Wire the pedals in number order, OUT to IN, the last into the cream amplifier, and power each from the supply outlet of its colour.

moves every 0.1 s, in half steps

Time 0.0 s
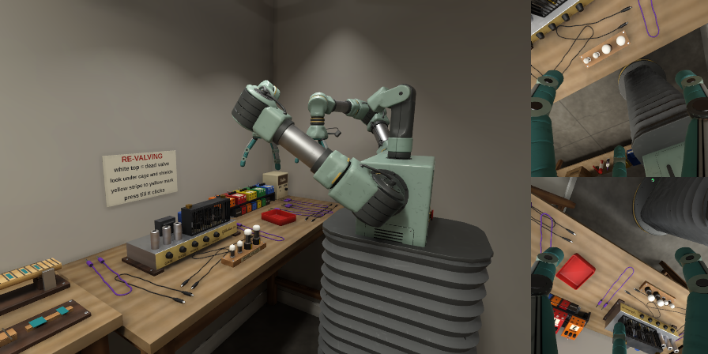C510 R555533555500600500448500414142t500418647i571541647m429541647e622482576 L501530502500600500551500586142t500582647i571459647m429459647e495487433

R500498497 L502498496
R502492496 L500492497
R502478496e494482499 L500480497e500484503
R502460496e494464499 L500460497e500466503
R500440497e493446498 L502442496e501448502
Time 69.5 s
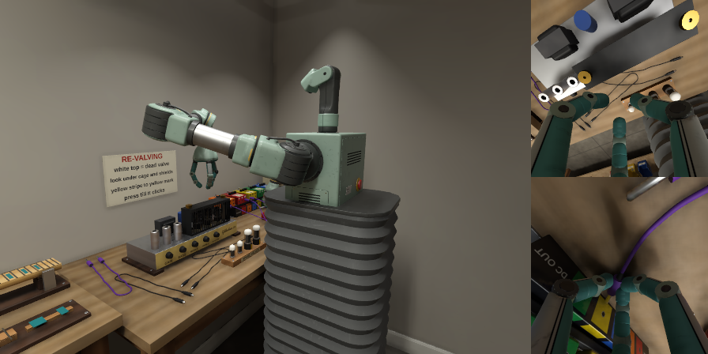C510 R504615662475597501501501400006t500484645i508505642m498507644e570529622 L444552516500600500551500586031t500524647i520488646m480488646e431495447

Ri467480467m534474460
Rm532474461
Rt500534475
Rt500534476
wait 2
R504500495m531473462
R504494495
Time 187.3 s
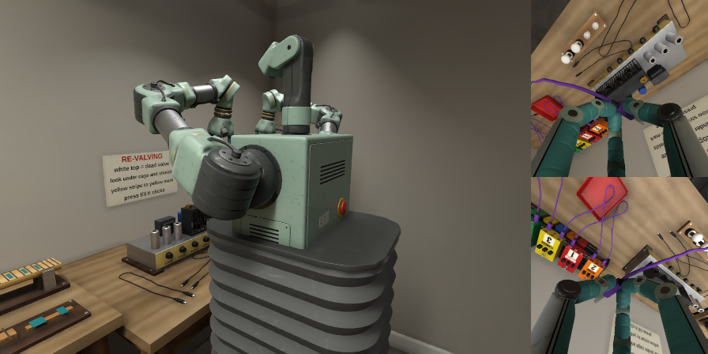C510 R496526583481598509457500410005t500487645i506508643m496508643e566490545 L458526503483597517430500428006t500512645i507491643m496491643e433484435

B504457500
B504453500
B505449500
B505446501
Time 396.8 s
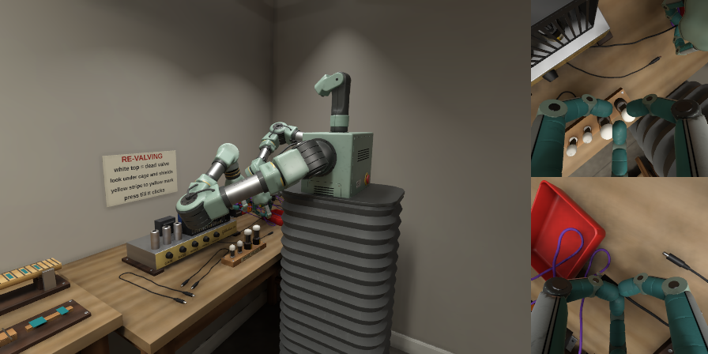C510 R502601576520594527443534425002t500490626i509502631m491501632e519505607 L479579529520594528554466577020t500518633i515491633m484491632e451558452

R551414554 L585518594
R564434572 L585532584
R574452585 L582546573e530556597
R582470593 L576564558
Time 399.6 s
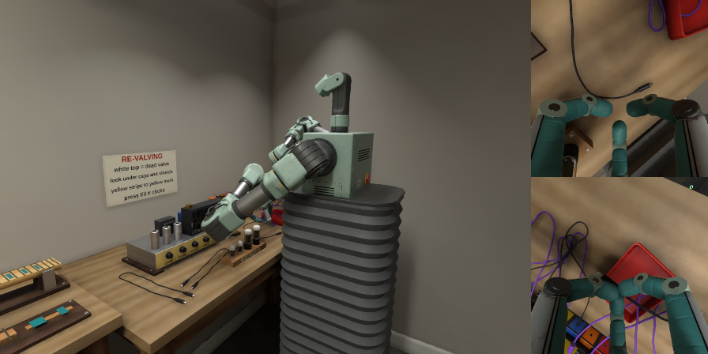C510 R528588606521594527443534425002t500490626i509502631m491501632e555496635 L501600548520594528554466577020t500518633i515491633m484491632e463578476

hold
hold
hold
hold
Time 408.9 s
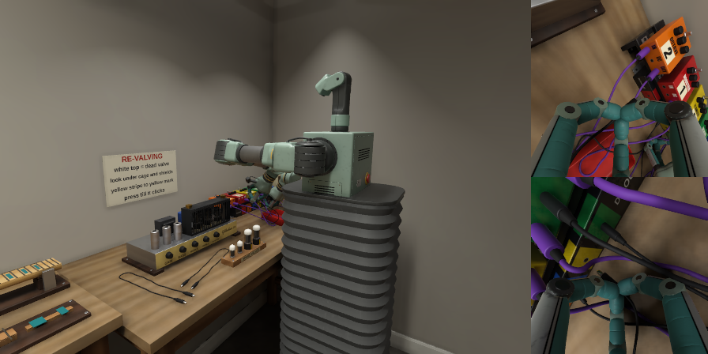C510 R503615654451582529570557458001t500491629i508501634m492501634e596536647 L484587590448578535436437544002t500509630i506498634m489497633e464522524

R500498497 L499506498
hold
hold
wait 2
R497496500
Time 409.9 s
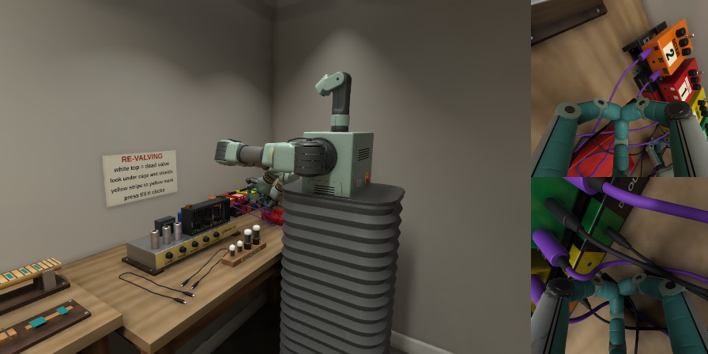C510 R501614655451582530569557457001t500491629i508501634m492501634e594536647 L484588591448578534435437543002t500509630i506498634m489497633e465523525

R485492506501504502500
hold
R496494501
hold
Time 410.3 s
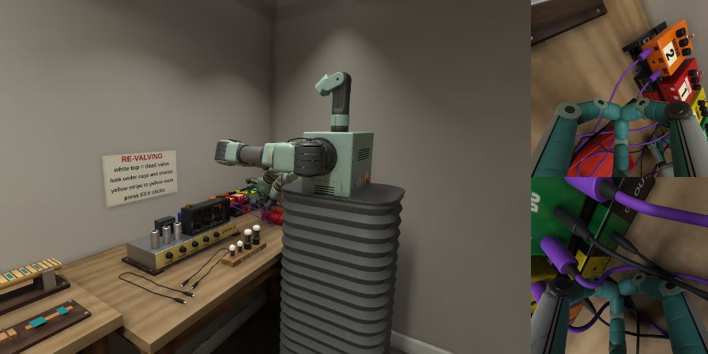C510 R500614656451582531569558456001t500491629i508501634m492501634e592537647 L484588591448578534435437543002t500509630i506498634m489497633e465523525

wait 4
R499496496
hold
hold
R496496498
R493494500500500497500
R490494503
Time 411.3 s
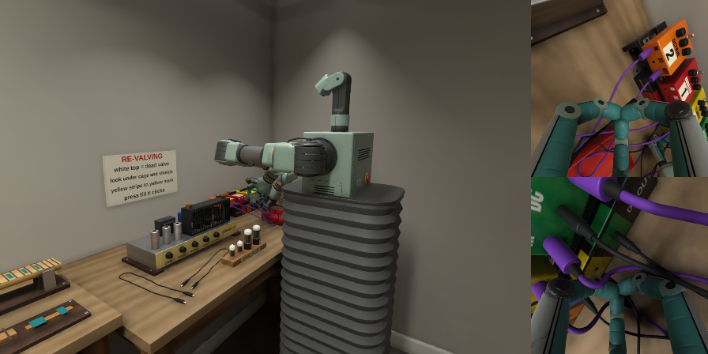C510 R499614656452582531569558456001t500491629i508501634m492501634e591536647 L484588591448578534435437543002t500509630i506498634m489497633e465523525

R490496503
R494498502
Rt500507496
hold
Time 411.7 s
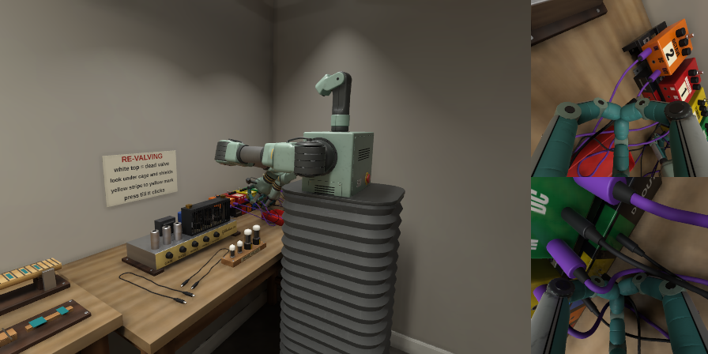C510 R498614657452582531569557456001t500492629i508502634m492501634e590536647 L484588590448578534435437543002t500509630i506498634m489497633e465523525

hold
R494490502t500510493i477489478m524489477
R494486505t500511493i476489477m525489476
R489484506 L500498497
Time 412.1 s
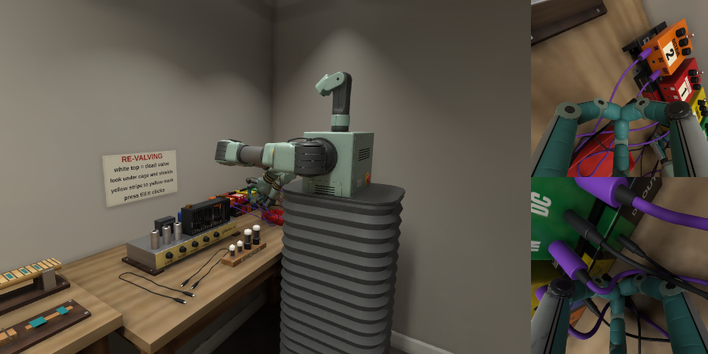C510 R498613657453583531570556456000t500493629i508503634m492502635e590536647 L484588591448578534435437543002t500509630i506498634m489497633e465523525

R484484509t500511492i476488476m526488475
R478484511t500511492i475487476
R474484515
R477486512
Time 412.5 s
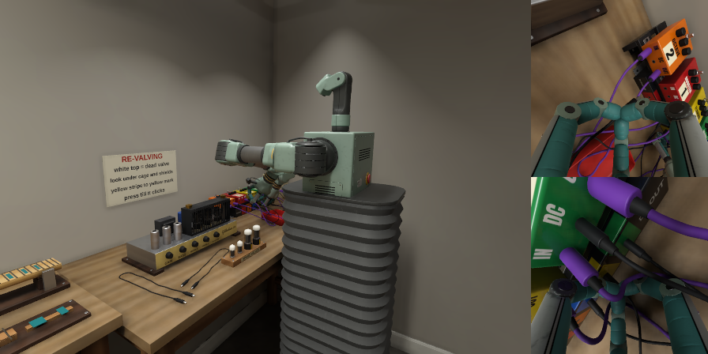C510 R497612658453583531570556455000t500494630i508504635m492503635e588535647 L484588590448578535435437543002t500509630i506498634m489497633e465523525

Ri475487475m527487474
Rt500511491m527486474
hold
Ri474486475
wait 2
R489492506
R492494503
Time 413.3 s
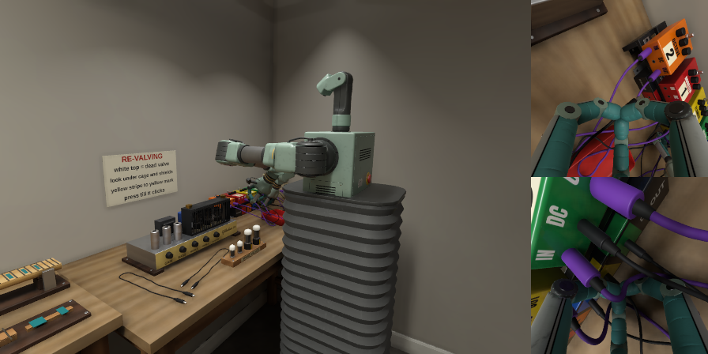C510 R496612658453583531570556456000t500494630i508504635m492504635e588535647 L484588590447578535435437543002t500509630i506498634m489497633e465523525

R497496500
R500496497
R504496495
R505496494
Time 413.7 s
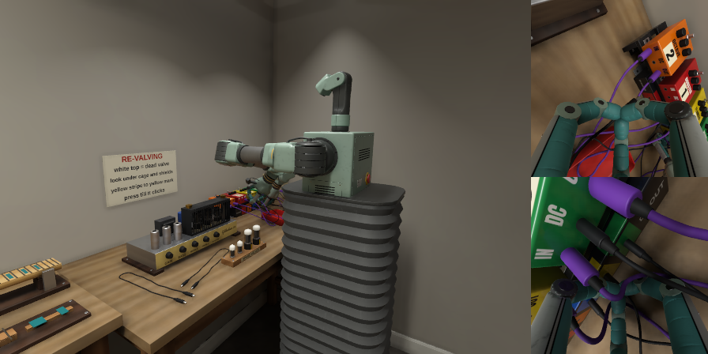C510 R497612658453583531570556456000t500494630i508503635m492503635e589535647 L484588591448578534435437543002t500509630i506498634m489497633e465523525

R504496492
hold
Rt500512490i474487474
Rm527487473
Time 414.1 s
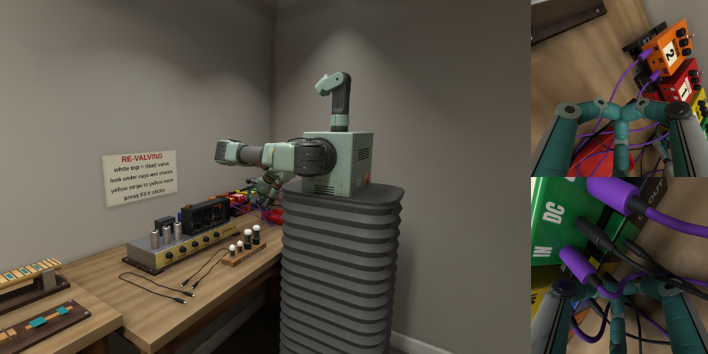C510 R497612658452582531569557456000t500493631i508502635m492502636e589536647 L484588591448578534435437543002t500509630i506498634m489497633e465523525

hold
hold
R502496496t500511491i476489477m525489476 L508496507500498500500
R502498496t500504496i487495487m514495486 L513494518
Rt500495501i501503495m500503495 L526490538500496500500
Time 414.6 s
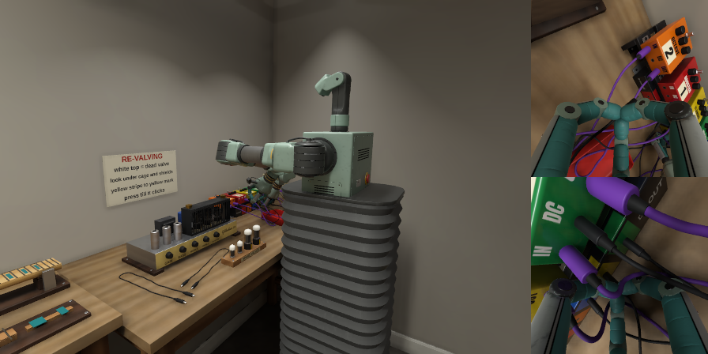C510 R497612658452582531569557456000t500492631i508502635m492501635e590536647 L485588592447578534435437543002t500509630i506498634m489497633e466523526

R505498494t500492502i506506497m494506497 L535488554500494500500
R508496491t500492502i507507498m494507497 L542486566500492500500e558508557
R513496490t500496502i505505500e501496502 L542486569e562512556
R511494492t500496501i504503501m496503501 L536488558500494500500e555514546
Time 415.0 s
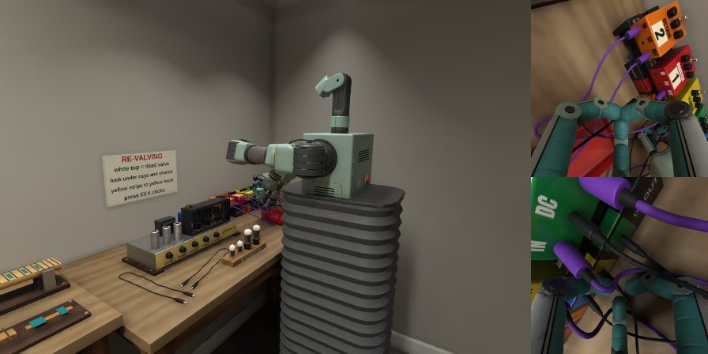C510 R498613657452582531569557456016t500485633i514509632m486508631e590536647 L491587603446578532433438540002t500509630i506498634m489497633e474523535

R508490491 L527488542
R512486489i501500500 L517494522
R516480485
R523466480 L503496500503500500500
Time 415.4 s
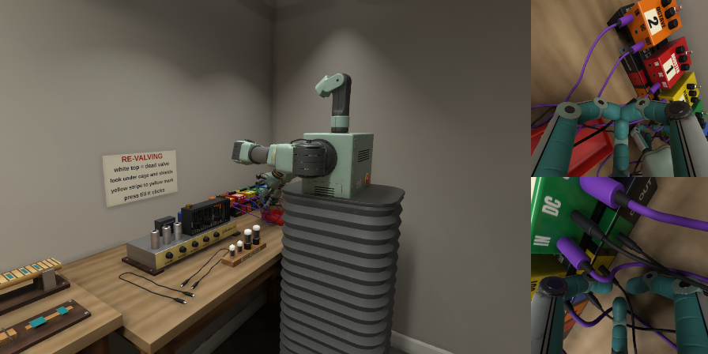C510 R500610655452582531569557456019t500482633i515509632m485509633e592534647 L493586608446578531433438539002t500509630i506498634m489497633e479523539

R529454478
R532440476
R531426474
R526412471500494500500
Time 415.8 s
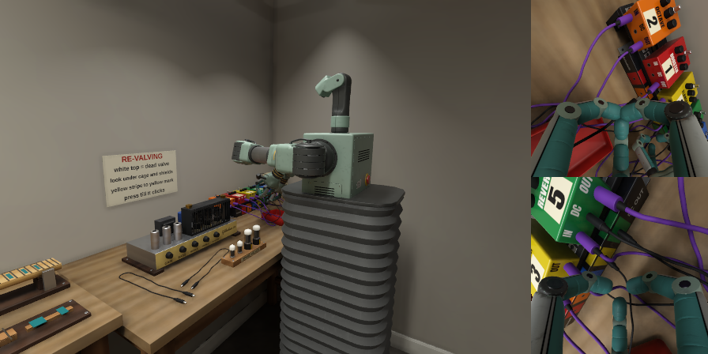C510 R505601652452582531569557456019t500482633i515509632m485509633e598531647 L494586608446578532433437539002t500509630i506498634m489497633e479523539

R519400466500488500500
R512390456500480500500
R506382448500472500500
R502378439500466500500
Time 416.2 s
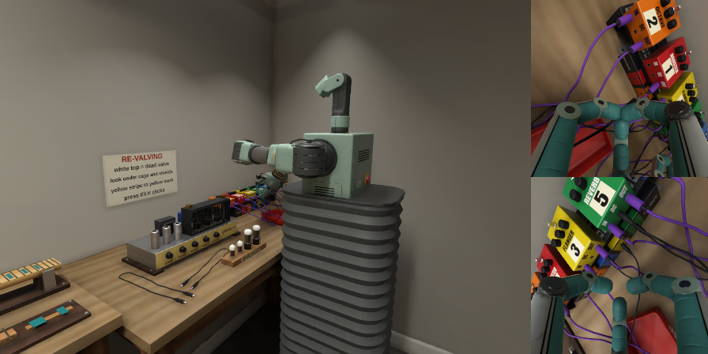C510 R507584645449582526574557464020t500482633i515509632m485509633e603524647 L494586608446578532433437539002t500509630i506498634m489497633e479523539

R501374434500460500500
R498374431500458500500e512448496
R498374431500458500500
R498374431500458500500
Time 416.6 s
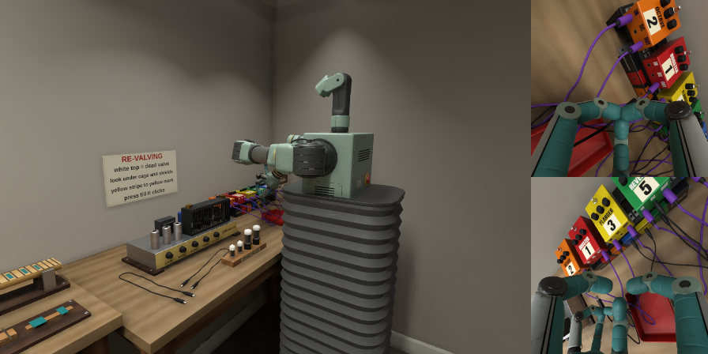C510 R507563634444582513580557482020t500482633i515509632m485509633e606516647 L494586608446578532433437539002t500509630i506498634m489497633e479523539

R499374428499458498500
R499374428499458498500
R498376431500458500500
R498386437500462500500
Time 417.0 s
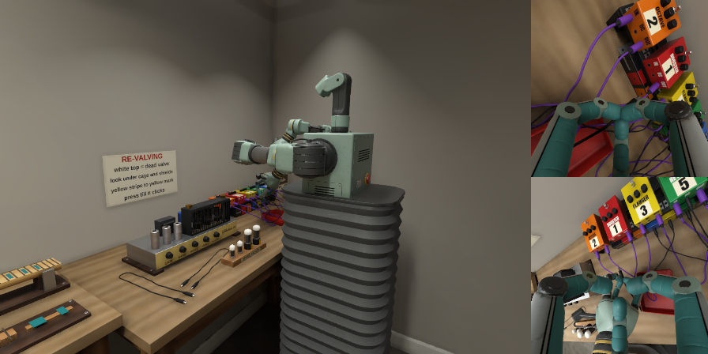C510 R506544623443582500582557501020t500482633i515509632m485509633e605508646 L494586608446578531433437539002t500509630i506498634m489497633e479523539

R498400444500466500500
R499422456498474501500
R500444467498482501500
R501468482
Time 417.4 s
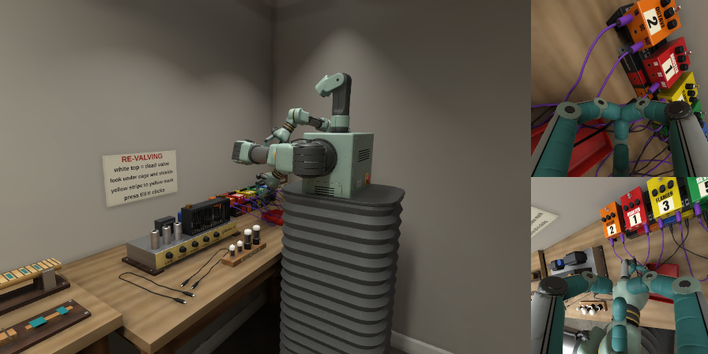C510 R506531616443582492581557513020t500482633i515509632m485509633e603502645 L494586608446578532433437539002t500509630i506498634m489497633e479523539

hold
R501494494500498500500
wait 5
L499496496
hold
hold
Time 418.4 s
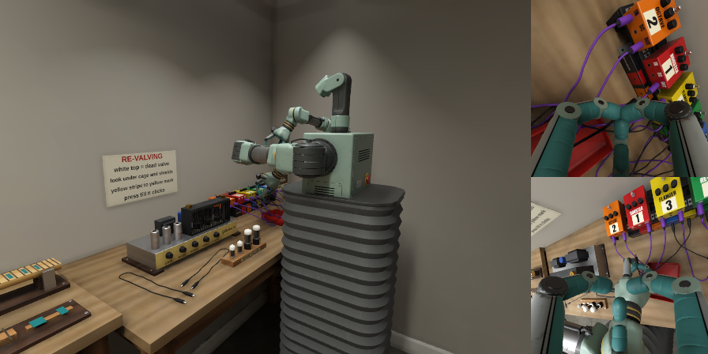C510 R506531616443582491581558514020t500482633i515509632m485509633e602501645 L493586608446578532433437539002t500509630i506498634m489497633e479523539

hold
Re499494498
Re504482495
Re508470491
Re510462487
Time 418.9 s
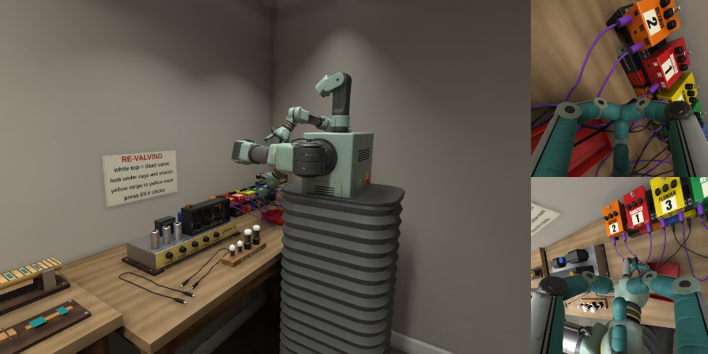C510 R506531616443582491581557513020t500482633i515509632m485509633e603499644 L493585608446578532433437539002t500509630i506498634m489497633e479523539

Re512460486
Re511458484
Re510456483
Re508454481
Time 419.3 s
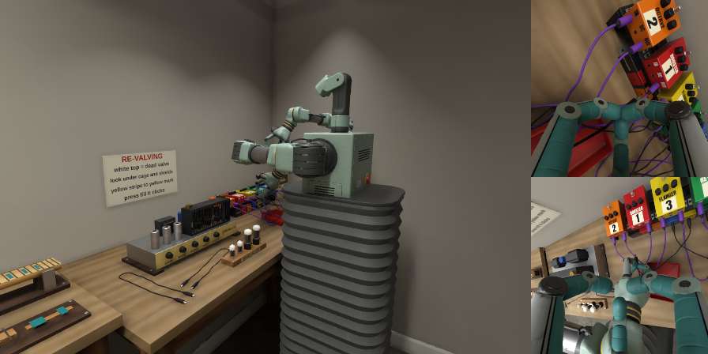C510 R506531616443582491581558514020t500482633i515509632m485509633e606492642 L493586608446578532433437539002t500509630i506498634m489497633e479523539

Re507452480
Re506452478
Re505450476
hold
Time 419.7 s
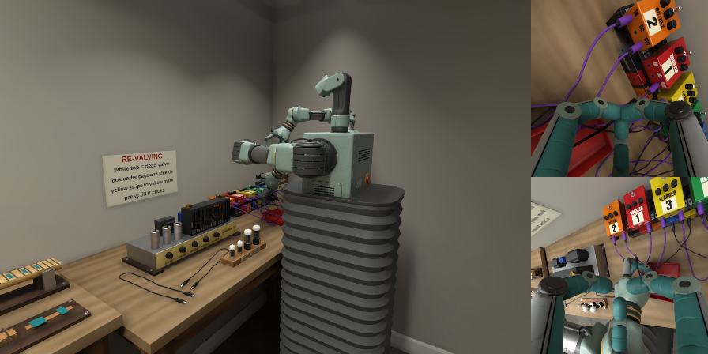C510 R506531616443582491581558514020t500482633i515509632m485509633e608484638 L493586608446578532433437539002t500509630i506498634m489497633e479523539

Re500474487
hold
hold
hold
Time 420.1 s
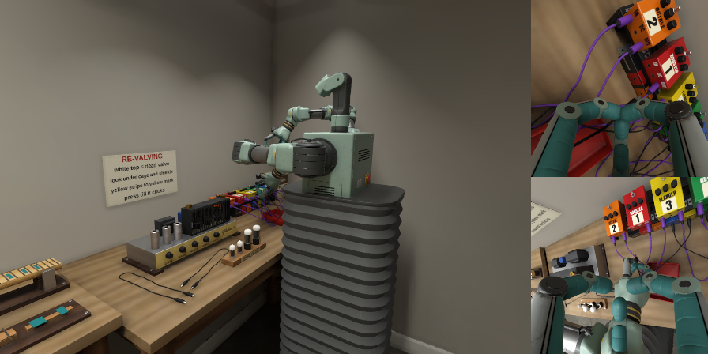C510 R506531616443582491581558514020t500482633i515509632m485509633e608480636 L493586608446578531433437539002t500509630i506498634m489497633e479523539

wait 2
L498498494 B500500499
L494498492500498500500 B500499497
L489498488 B499499495
L485496486500496500500 B498498493
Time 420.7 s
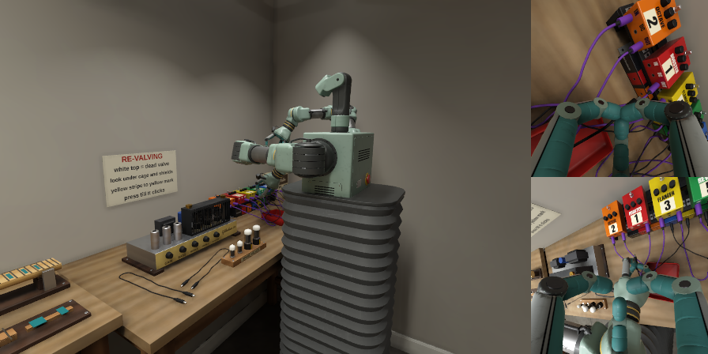C510 R507531617443582491581557513020t500482633i515509632m485509633e609480636 L493586608446578532433437539002t500509630i506498634m489497633e479523539

L481496482500496500500 B498497491
L476496478500494500500 B498497489
L470498477500494500500 B498497488
L462498473500492500500 B497496486
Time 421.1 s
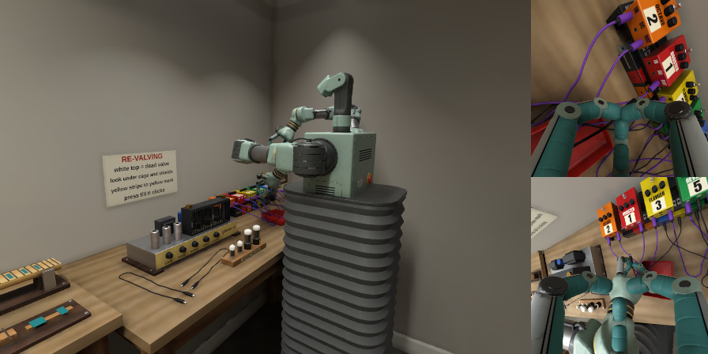C510 R512531619443582493581558510020t500482633i515509632m485509633e615480636 L494586608446578532433437539002t500509630i506498634m489497633e479523540

L459496468500492500500 B497495484
L458496467500492500500 B497495482
L454496465500490500500 B497495481
L450496463500490500500 B496495480
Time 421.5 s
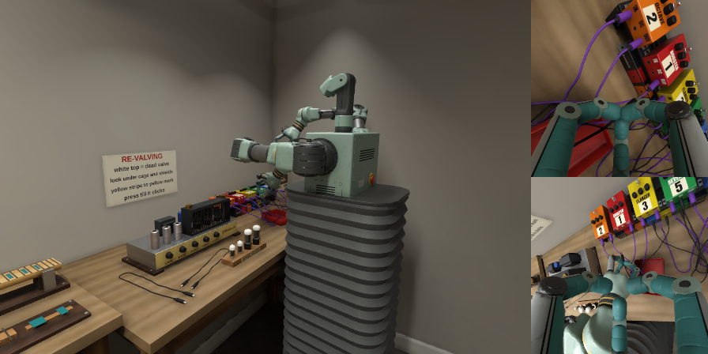C510 R520531623443582496582558506020t500482633i515509632m485509633e624480634 L495586609446578532433437539002t500509630i506498634m489497633e478521542

L447496460500488500500 B496494479
L443496458500488500500 B496494478
L442498456500488500500 B495494477
L439498456498488501500 B495494476
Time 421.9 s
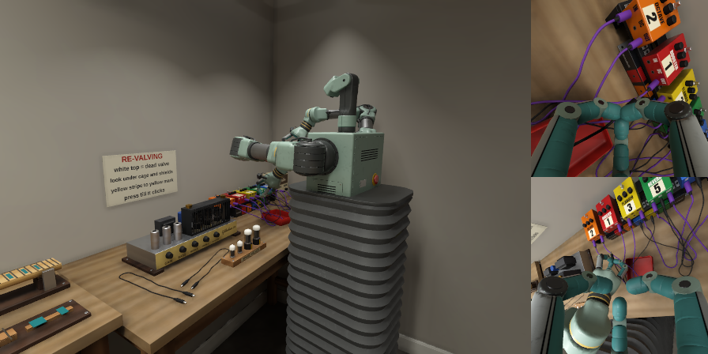C510 R531531627442582500582558501020t500482633i515509632m485509633e635480632 L495586609446578532433437540002t500509630i506498634m489497633e477520544

L438498454500488500500e456504461 B495493475
L437496452500486500500 B496493475
L435498454500486500500 B496493476
L435498454500486500500 B495494476
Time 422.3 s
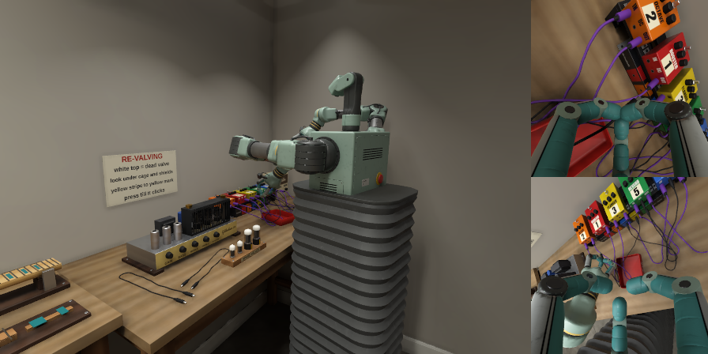C510 R543530631442582504582558495020t500482633i515509632m485509633e647480628 L495585609446578532433437540002t500509630i506498634m489497633e476519546

L435498454500488500500 B495494475
L440496453500488500500 B495494475
L441496454501488502500 B496493477
L440498457500488500500 B496494478
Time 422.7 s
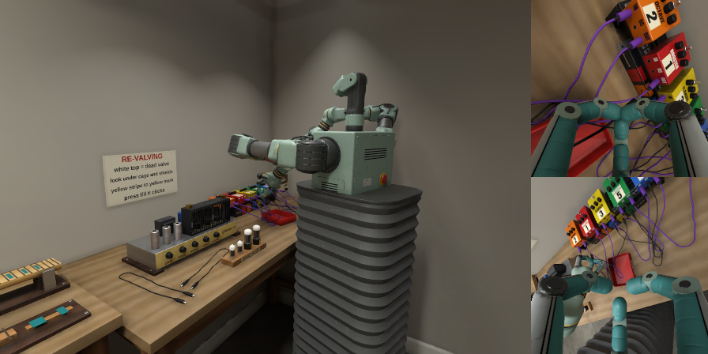C510 R555531634443582508581558489020t500482633i515509632m485509633e659480624 L495586609446578532433437540002t500509630i506498634m489497633e475518548

L442498459500488500500 B496494478
L443498460500488500500 B496494479
L448496461500488500500 B496494480
L452496463500490500500 B496495482
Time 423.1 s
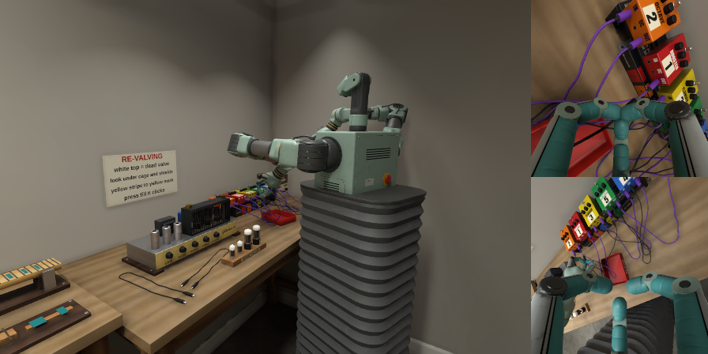C510 R566531636444582511580558484020t500482633i515509632m485509633e669480619 L495586609446578532433437539002t500509630i506498634m489497633e474517549

L455496466500490500500e472504469 B497496483
L459498468500492500500e473508470 B497496485
L461498472500492500500 B498496486
L466496475500494500500 B498497488
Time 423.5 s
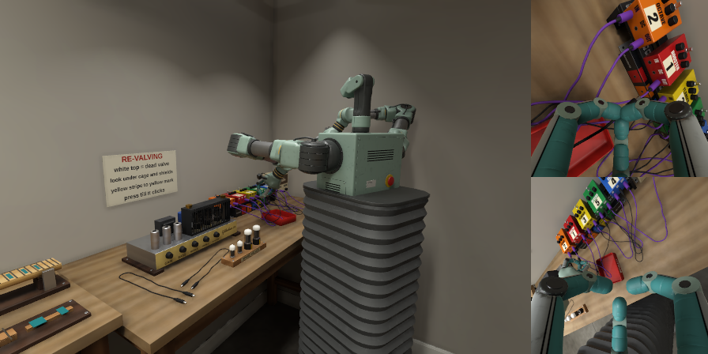C510 R574531637444582514579558480020t500482633i515509632m485509633e676481615 L495586608446578532433437539002t500509630i506498634m489497633e473517550

L473496480500494500500 B498498490
L477498482 B498498492
L482498483500496500500 B499498494
L489498488 B499499496
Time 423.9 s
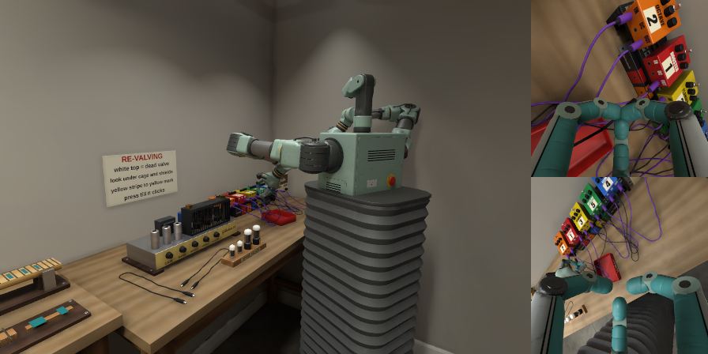C510 R579531637445582516579558478020t500482633i515509632m485509633e680481613 L494585608446578531433437539002t500509630i506498634m489497633e473516550

L491498492
L491498492
L490498490500498500500 B500499498
L489498488 B500498496
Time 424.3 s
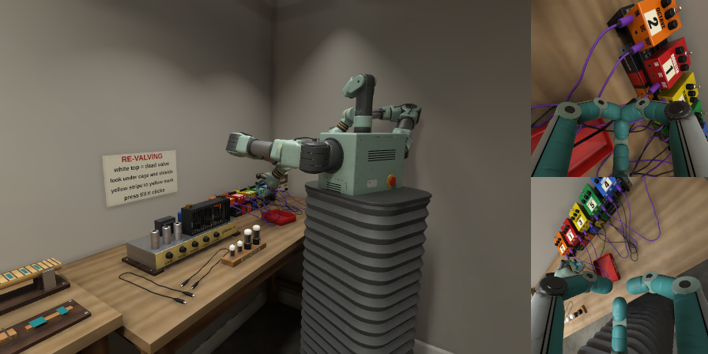C510 R579531637445582516579558478020t500482633i515509632m485509633e681481612 L493586607446578531432437539002t500509630i506498634m489497633e472516549

L486498485501496502500 B500498493
L482496483501496502500 B500497492
L476496478500494500500 B500496490
L471496474500494500500 B499496488
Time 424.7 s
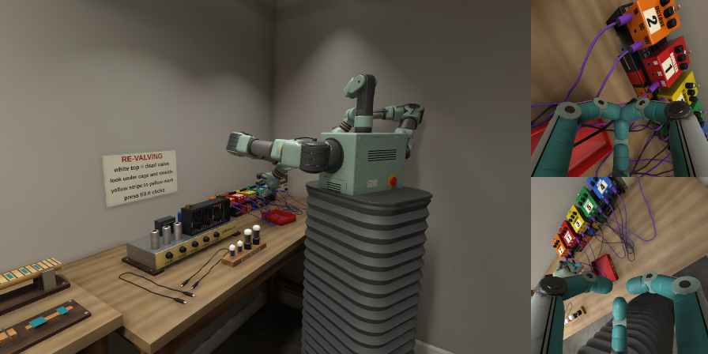C510 R584531638445582517578558476020t500482633i515509632m485509633e685481611 L494585608445578531433437539002t500509630i506498634m489497633e473516551

L467498470500494500500 B499496486
L462498463500492500500 B499495484
L456498461500492500500 B499494483
L454498459500490500500 B499494481
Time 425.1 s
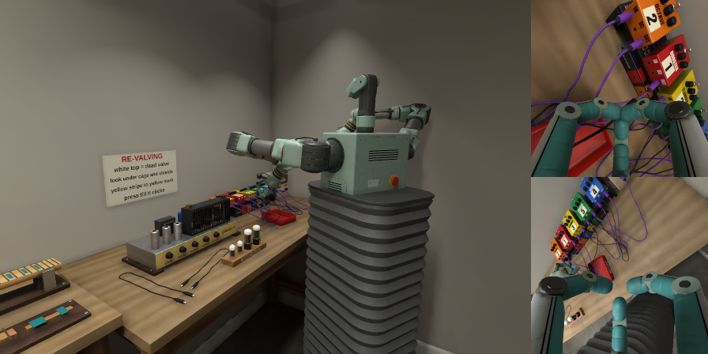C510 R591531639446582520577558473020t500482633i515509632m485509633e691481607 L495586608446578532433437539002t500509630i506498634m489497633e473515552

L452498456500490500500 B499494480
L448496454500488500500 B499493479
L444496452500488500500 B499493478
L443496450500488500500 B499492477
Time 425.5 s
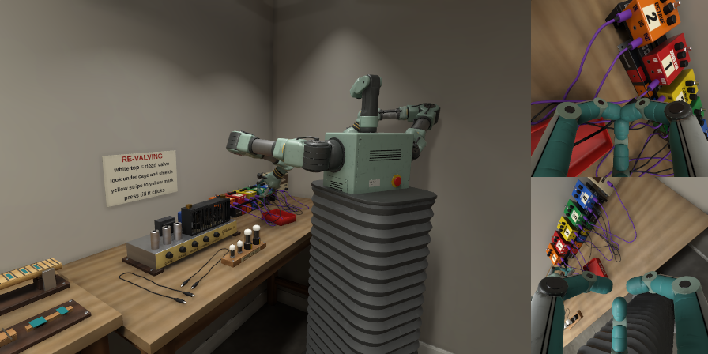C510 R602531640447582523575558468020t500482633i515509632m485509633e700481602 L495585609446578532433437539002t500509630i506498634m489497633e472515553

L440498447500488500500 B498492477
L439498446500488500500 B498492476
L439498446500488500500 B499492475
L438498444500486500500 B499492475
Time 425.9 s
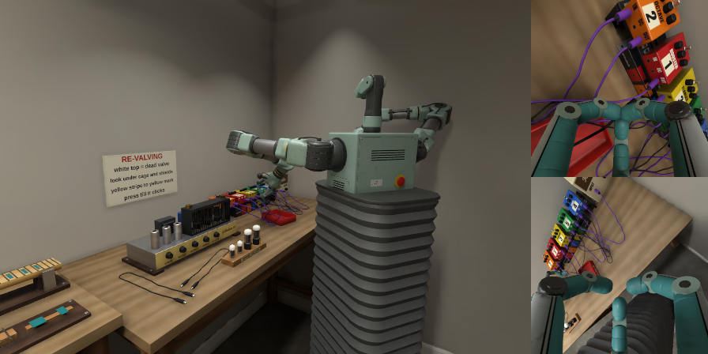C510 R615531640449582527573558463020t500482633i515509632m485509633e709481595 L495585609446578532433437540002t500509630i506498634m489497633e472514554

L436498445500486500500 B498492476
L438498447500486500500 B498492476
L439496446501488502500 B499492476
L442498446501488502500 B499492476
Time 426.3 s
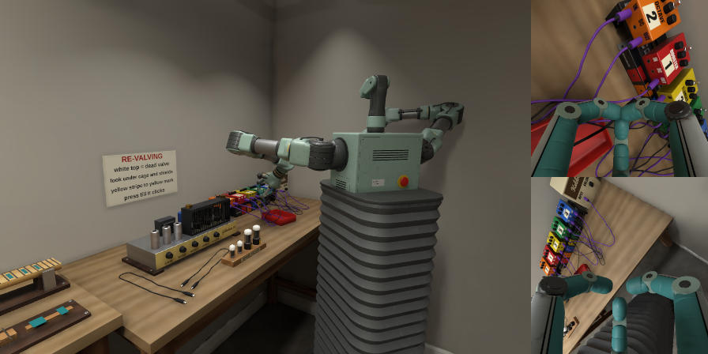C510 R627531639451582530570558457020t500482633i515509632m485509633e718481588 L495585609446578532433437539002t500509630i506498634m489497633e472515554

L442498449498488501500 B499493477
L443500450498488501500 B499493478
L444498452500488500500 B499493479
L448498454500488500500 B499493480
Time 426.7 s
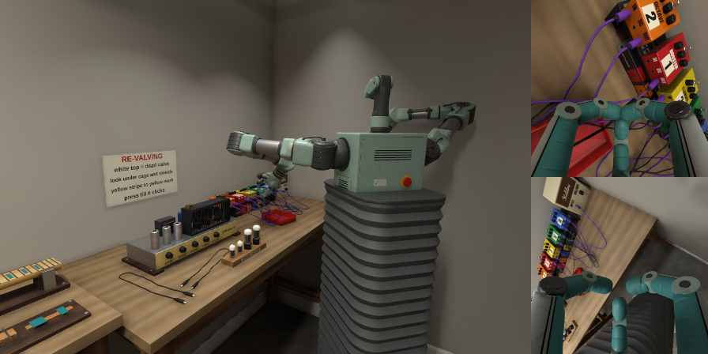C510 R639531638453582533567558453020t500482633i515509632m485509633e726481581 L495586609446578532433437540002t500509630i506498634m489497633e472515553

L452496456500490500500 B499494481
L456496461500490500500 B499495483
L458498464500492500500 B499495484
L462498466500492500500 B499495486
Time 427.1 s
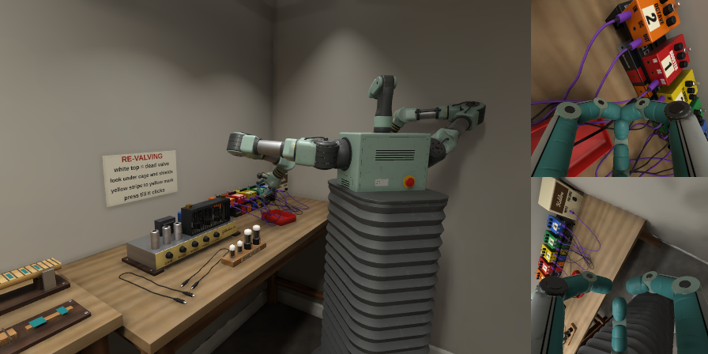C510 R648531636455582536564558449020t500482633i515509632m485509633e732481575 L495585609446578531433437539002t500509630i506498634m489497633e472516552

L467498470500494500500 B499496488
L472498473500494500500 B499497490
L476498478 B499497491
L480498483500496500500 B500497493
